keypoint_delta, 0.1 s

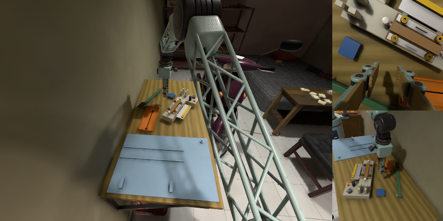R -2 623 894, 1 100 -1, -18 -1 -98, 42. Camera 760, 0 68 74, 100 0 0

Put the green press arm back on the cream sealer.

R451508520477500502520501502
